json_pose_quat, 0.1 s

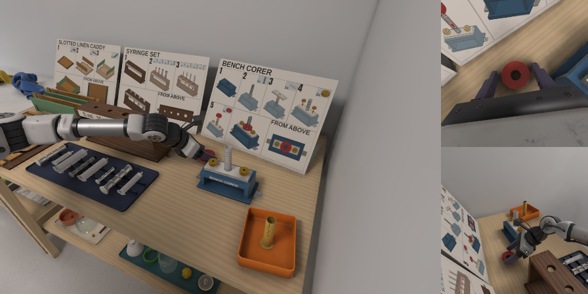R 851 -222 24, 57 -41 -71, -58 -81 0, 71. Base. Camera 272 -501 529, 74 29 -60, 36 -93 -1
{"arm": {"position": [0.851, -0.222, 0.024], "rotation": [0.114, 0.881, -0.285, 0.360], "gripper": 0.071}, "base": [0.000, 0.000, 0.000]}

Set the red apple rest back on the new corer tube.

{"arm": {"position": [0.851, -0.222, 0.019], "gripper": 0.067}}
